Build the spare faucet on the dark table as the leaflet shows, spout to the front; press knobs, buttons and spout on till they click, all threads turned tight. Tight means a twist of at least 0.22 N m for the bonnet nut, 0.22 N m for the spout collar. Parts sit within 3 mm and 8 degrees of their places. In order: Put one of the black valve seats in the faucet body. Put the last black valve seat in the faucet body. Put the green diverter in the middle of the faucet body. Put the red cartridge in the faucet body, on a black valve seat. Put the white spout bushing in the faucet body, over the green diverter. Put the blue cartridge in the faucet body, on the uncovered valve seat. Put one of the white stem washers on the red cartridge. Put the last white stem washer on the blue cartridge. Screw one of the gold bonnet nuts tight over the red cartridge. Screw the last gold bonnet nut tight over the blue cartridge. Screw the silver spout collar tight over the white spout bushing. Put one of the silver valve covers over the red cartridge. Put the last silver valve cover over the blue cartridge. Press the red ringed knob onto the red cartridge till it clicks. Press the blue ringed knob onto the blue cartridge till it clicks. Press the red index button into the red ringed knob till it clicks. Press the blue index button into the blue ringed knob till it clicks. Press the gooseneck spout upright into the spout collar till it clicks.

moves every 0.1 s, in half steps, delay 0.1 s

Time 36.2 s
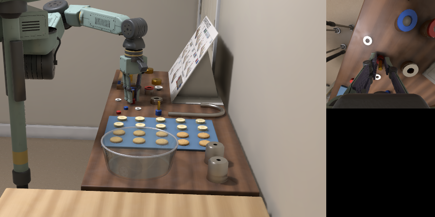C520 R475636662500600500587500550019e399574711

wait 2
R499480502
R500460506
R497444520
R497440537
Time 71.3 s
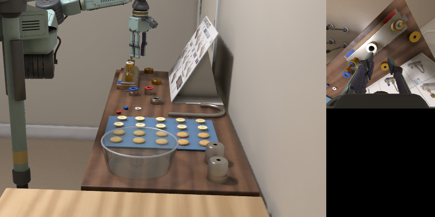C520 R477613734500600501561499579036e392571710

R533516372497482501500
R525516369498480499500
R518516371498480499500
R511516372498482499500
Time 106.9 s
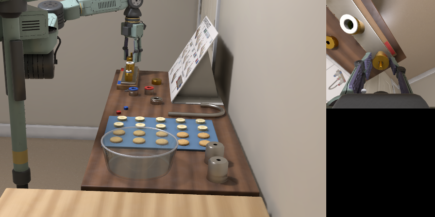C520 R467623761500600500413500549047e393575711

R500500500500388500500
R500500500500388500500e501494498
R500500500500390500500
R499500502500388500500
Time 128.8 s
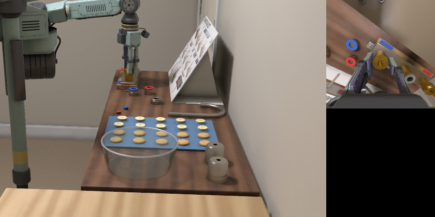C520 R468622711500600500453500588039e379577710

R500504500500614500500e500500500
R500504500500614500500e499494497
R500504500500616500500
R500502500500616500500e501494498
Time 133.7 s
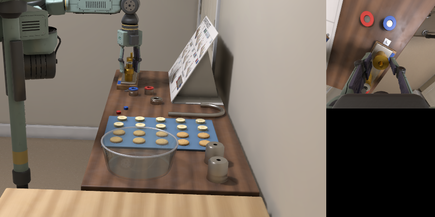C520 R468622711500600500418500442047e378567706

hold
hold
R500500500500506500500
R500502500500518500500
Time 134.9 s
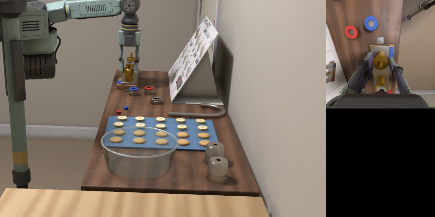C520 R468622710500600500401500512039e379577710

R500502500500612500500e499506502
R500502500500612500500e498498499
R500502500500610500500
R502502501500612500500e501508503
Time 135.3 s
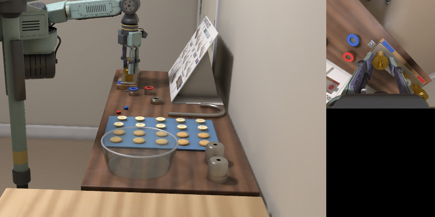C520 R468622710500600500437500578039e379576710

R502502501500610500500e496498499
R502502501500608500500
R502502501500610500500e501494498
R500502500500610500500e499492497
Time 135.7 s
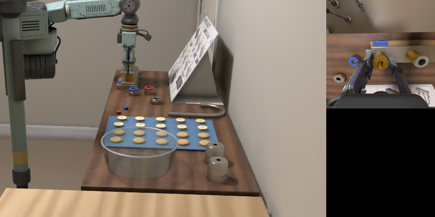C520 R468622711500600500510500599039e379577710

R500502500500612500500
R500502500500608500500e502502501
R502502501500612500500e498498499
R500502500500612500500
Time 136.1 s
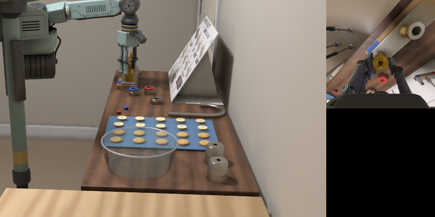C520 R468622711500600500577500564039e379577710

R500502500500610500500e502502501
R500502500500610500500e501494498
R500502500500610500500
R500502500500610500500e501494498
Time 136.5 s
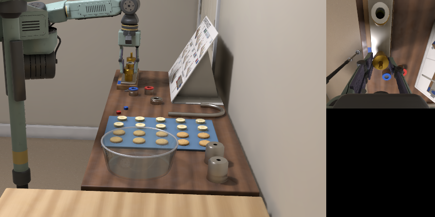C520 R468622711500600500600500491039e379576710

R500500500500610500500
R500500500500610500500e503508503
R500500500500600500500
R500500500500566500500
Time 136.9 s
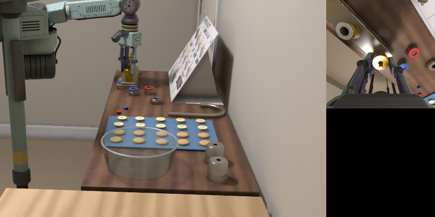C520 R468623711500600500572500430039e379578710

R500500500500528500500
hold
hold
R500500500500498500510
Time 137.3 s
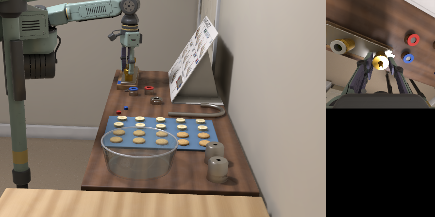C520 R468623711500600500539500408039e379580711

R500500500500496500508
R500500500500492500500
R500500500500480500500
R500500500500446500500
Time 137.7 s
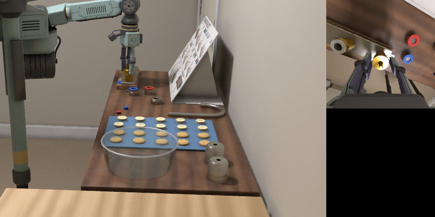C520 R468623711500600500542500409047e379580711

R500500500500412500500
R500500500500392500500
R500500500500390500500
R500500500500388500500
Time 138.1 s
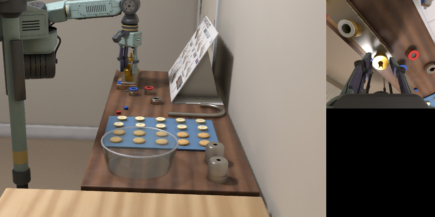C520 R468623711500600500582500443047e379575709

R500500500500386500500
R500500500500386500500e495456483
R500500500500388500500e497476490
R500498500500388500500e499490496
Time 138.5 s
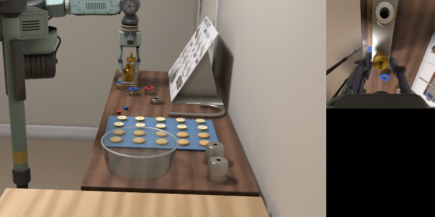C520 R468623711500600500598500519047e378568707

R500500500501390498500e496500499
R500500500500388500500e499504502
R500500500500390500500
R500500500500390500500e501506503
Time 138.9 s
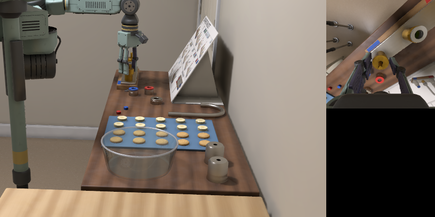C520 R468623710500600500555500583047e378567706

R500500500500388500500
R500500500500390500500e499506502
R499500502500388500500e500502500
R500500500500386500500e500500500
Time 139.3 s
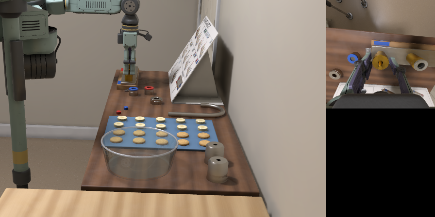C520 R468623711500600500481500598047e378566706

R500500500500388500500e497504501
R500500500500388500500
R500500500500390500500e499506502
R500500500502388501500e500500500
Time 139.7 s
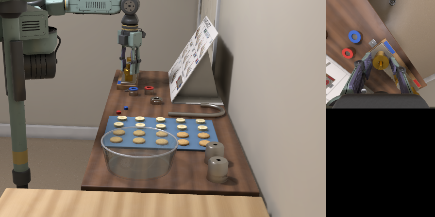C520 R468623711500600500416500554047e378567706

R500500500500390500500e501506503
R500500500500388500500e500500500
R500500500500390500500e501496498
R500500500500386500500e500500500
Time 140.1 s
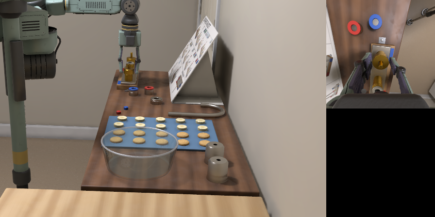C520 R468623711500600500402500479047e378567706

R500500500500394500482e500498500
R500500500500436500500
hold
hold
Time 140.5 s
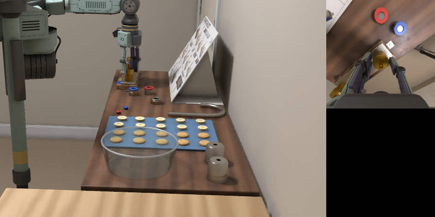C520 R468623711500600500437500422044e378566706

R500500500500506500500
R500502500500518500500
R500504500500536500500
R500504500500566500500
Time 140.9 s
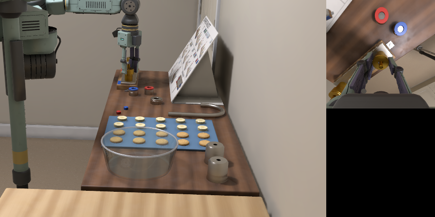C520 R468623711500600500435500424039e378567706

R500504500500594500500
R500504500500608500500
R500504500500612500500
R500504500500610500500
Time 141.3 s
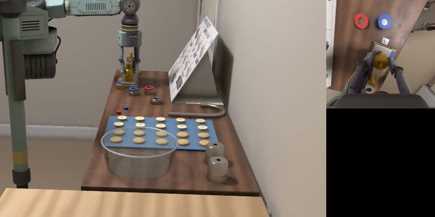C520 R468623711500600500404500473039e378572708

R500502500500610500500
R500502500500612500500e501510503
R500502500500612500500
R500502500500610500500e499508502
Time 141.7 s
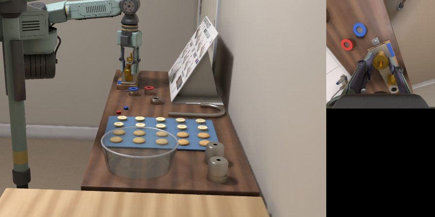C520 R468623711500600500412500548039e379577710

R500502500500610500500e501492498
R500502500500612500500
R500502500500610500500e499508502
R500502500499608502500e503494499
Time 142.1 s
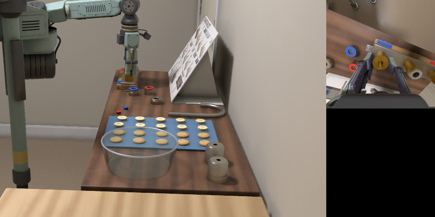C520 R468623711500600500472500596039e378577710

R500502500500608500500
R500502500500612500500e499508502
R500502500500610500500e501494498
R500502500500610500500
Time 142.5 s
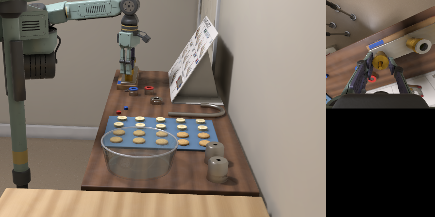C520 R468623711500600500547500588039e379578710

R500502500502608501500e503510503
R500502500500610500500e503494499
R500502500500608500500
R500502500502608501500e501494498
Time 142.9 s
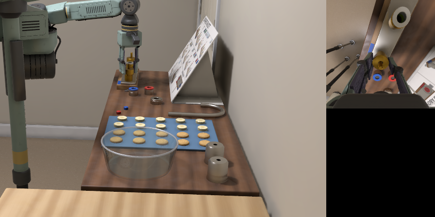C520 R468623711500600500596500529039e379577710

R500500500500612500500e501494498
R500500500500610500500
R500500500500610500500e502500501
R500500500500608500500e501494498
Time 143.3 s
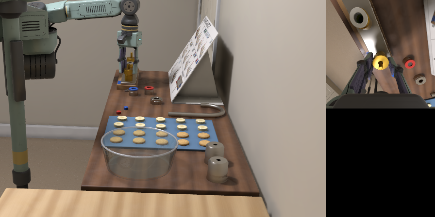C520 R468623711500600500588500453039e379577710

R500500500500602500500
R500500500500566500500
R500500500500528500500
hold
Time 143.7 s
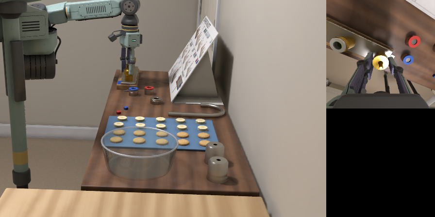C520 R468623711500600500541500409039e379578710

hold
R500500500500498500510
R500500500500496500508
R500500500500490500500
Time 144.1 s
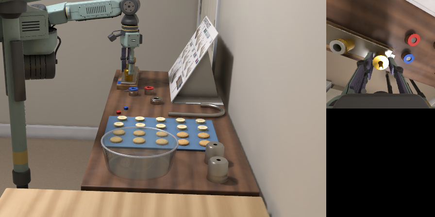C520 R468623711500600500539500408039e379578710

R500500500500480500500
R500500500500448500500
R500500500500412500500
R500500500500392500500
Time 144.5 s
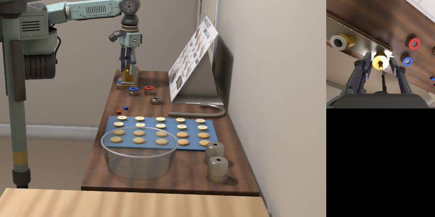C520 R468623711500600500555500417047e379577710

R500500500500388500500e496458486
R500500500500390500500
R500500500500388500500
R500500500500390500500e499492497
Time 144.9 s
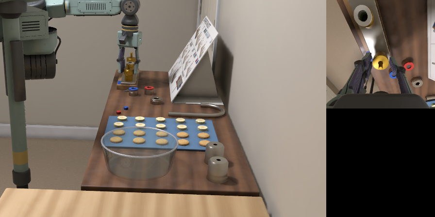C520 R468623711500600500598500480047e378569707

R500500500500388500500
R500500500501388498500e499504502
R500500500500388500500e499504502
R500500500500388500500
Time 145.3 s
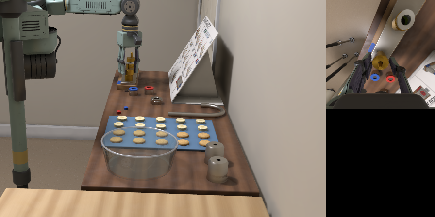C520 R468623711500600500583500555047e378567706

R500500500500388500500e500500500
R500498500500388500500
R500500500500390500500e499506502
R499500502502390501500e499506502
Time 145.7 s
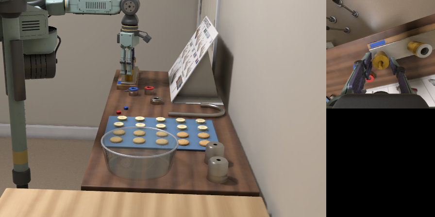C520 R468623710500600500518500598047e378567706

R500500500500388500500e500500500
R500500500500388500500e500500500
R500500500500390500500
R500500500500388500500e499506502
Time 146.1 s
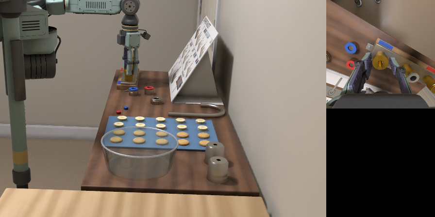C520 R468623711500600500443500582047e378567706

R500500500500386500500e500500500
R500500500500388500500e501506503
R500500500502390501500e499504502
R500500500500390500500e500500500
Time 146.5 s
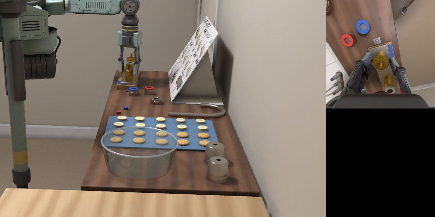C520 R468623711500600500401500517047e378567706

R500500500500388500500e500500500
R500500500500386500500e499494497
R500500500500398500482
R500500500500432500500
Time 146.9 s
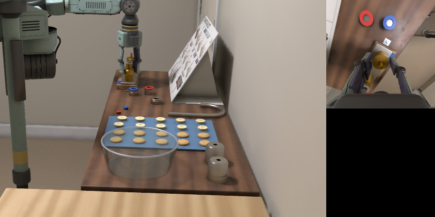C520 R468623711500600500418500443047e378567706

hold
R500500500500498500500
R500502500500506500500
R500502500500518500500
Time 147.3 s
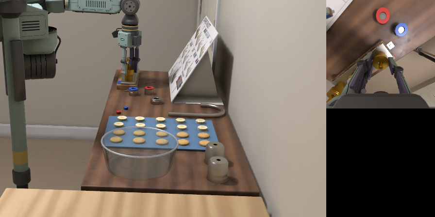C520 R468623710500600500438500421039e378564705

R500504500500536500500
R500504500500568500500
R500504500500594500500
R499504502500608500500
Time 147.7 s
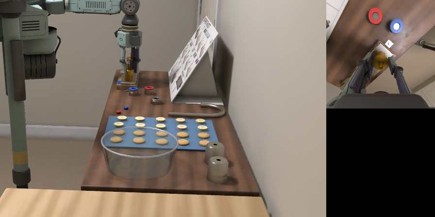C520 R468623710500600500421500439039e378566706

R499504502500610500500
R499504502500610500500
R500504500500610500500e506540513
R500504500500612500500
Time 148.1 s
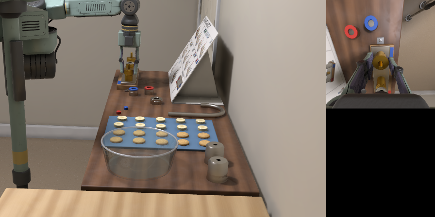C520 R468623710500600500401500511039e378573709

R502504501500612500500e501508503
R501504503500612500500
R501504503500612500500
R502504501500612500500e498498499
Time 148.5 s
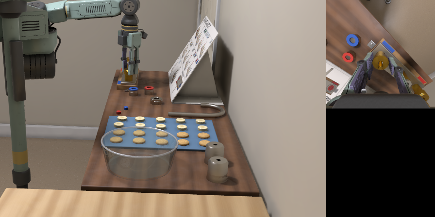C520 R468623710500600500437500578039e379577710

R502504501500610500500
R502504501500608500500e501508503
R502504501500610500500e501494498
R502502501500612500500
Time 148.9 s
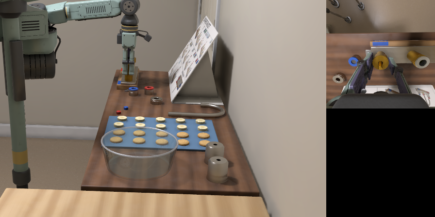C520 R468623711500600500510500600039e379578710

R502502501500612500500e503510503
R502502501500608500500e501492498
R502502501500610500500
R500502500500608500500e503512503
